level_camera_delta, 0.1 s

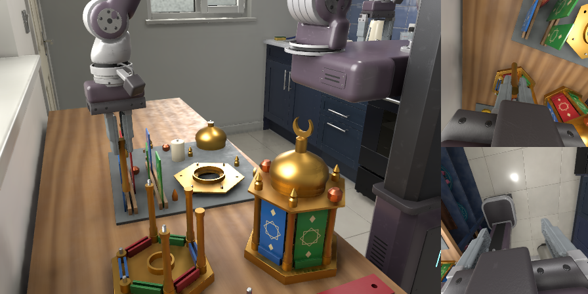R 506 136 1222, 0 100 0, 92 0 39, 94. L -187 257 618, 0 100 1, 89 -1 45, 14. Base. Camera 464, 0 39 92, 100 0 0

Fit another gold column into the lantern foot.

L503526451499500500486 B500500500
